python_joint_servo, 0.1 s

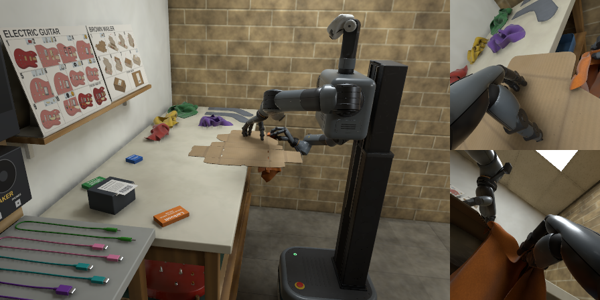R joints -25 4 53 79 151 -83 -118, 301 -491 821, 100 5 -8, 8 0 100, 0, tips 10 45 122, 24 49 124, 6 56 127, -13 47 121. L joints 89 -10 -97 74 49 -55 80, 404 -346 860, -2 2 -100, -75 66 2, 89, tips 16 6 123, 28 -99 125, 6 -100 124, -17 -99 121. Torso joints 646. Base. Camera 401 1430 1465, 9 -93 -37, -99 -10 2
right.servo_j([-0.429, 0.064, 0.926, 1.379, 2.628, -1.457, -2.061])
right.gripper.move(0.000)
right.move_thumb(0.010, 0.045, 0.122)
right.move_index(0.024, 0.049, 0.124)
right.move_middle(0.006, 0.056, 0.127)
right.move_ring(-0.013, 0.047, 0.121)
left.servo_j([1.549, -0.175, -1.684, 1.288, 0.849, -0.956, 1.398])
left.gripper.move(0.089)
left.move_thumb(0.016, 0.006, 0.123)
left.move_index(0.028, -0.099, 0.125)
left.move_middle(0.006, -0.100, 0.124)
left.move_ring(-0.017, -0.099, 0.121)
torso.move(0.646)
base.move(0.000, 0.000, 0.000)

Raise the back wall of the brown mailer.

right.servo_j([-0.409, 0.093, 0.937, 1.360, 2.635, -1.462, -2.037])
right.move_thumb(0.022, 0.075, 0.105)
right.move_index(0.022, 0.027, 0.114)
right.move_middle(0.006, 0.039, 0.118)
right.move_ring(-0.013, 0.048, 0.121)
left.servo_j([1.532, -0.198, -1.693, 1.237, 0.916, -0.953, 1.350])
left.gripper.move(0.085)
left.move_thumb(0.017, 0.006, 0.123)
left.move_middle(0.006, -0.092, 0.127)
